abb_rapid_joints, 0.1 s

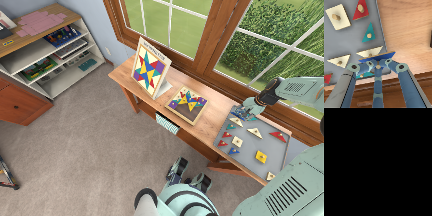R joints -3 33 90 -1 46 -41, 525 23 85, 0 -1 -100, 71 70 -1, 7, tips 0 -11 146, 10 6 146, -10 6 146. Torso joints 150. Base. Camera 33 247 689, 35 27 -90, 60 -80 0
MoveAbsJ [-2.7,32.5,90.0,-1.4,46.1,-41.1], vmax, fine, tool0;
g_MoveTo 7.1;
Set_thumb [0.0,-10.8,146.2];
Set_index [10.4,5.8,146.1];
Set_middle [-10.1,6.1,146.4];
Set_torso [149.7];
Set_base [0.0,0.0,0.0];

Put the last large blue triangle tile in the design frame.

MoveAbsJ [-9.0,30.6,94.1,-2.7,44.4,-33.9], vmax, fine, tool0;
g_MoveTo 0.0;
Set_thumb [0.0,-3.6,142.5];
Set_index [1.1,0.3,140.5];
Set_middle [-0.1,0.4,140.8];
